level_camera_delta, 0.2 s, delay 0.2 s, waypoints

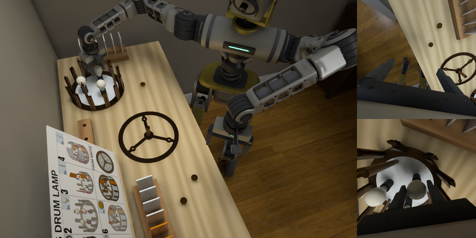R -373 884 920, 0 100 0, 64 0 77, 53. L 185 724 408, 0 100 0, -95 0 31, 110. Base. Camera 969, 3 81 58, 100 -4 0

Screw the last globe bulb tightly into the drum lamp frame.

R499499500500468500488 L501499499 B500500500
